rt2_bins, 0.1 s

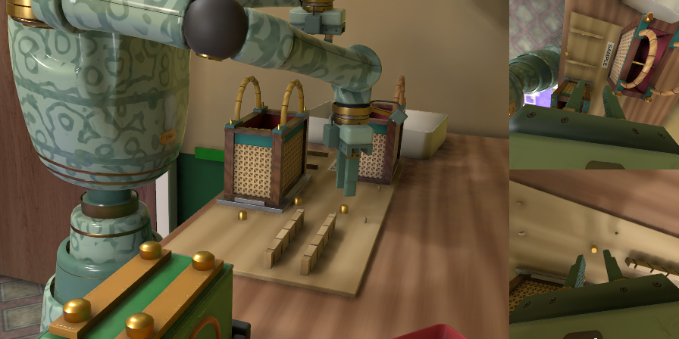R 534 -8 62, 1 0 -100, 55 -84 0, 34. L 398 215 244, 0 12 -99, 100 6 1, 34. Base. Camera 753 -987 406, -36 88 -31, 92 39 3

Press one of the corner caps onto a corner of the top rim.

0 128 128 128 128 128 129 176 127 146 124 123 128 128 177 128 128 128
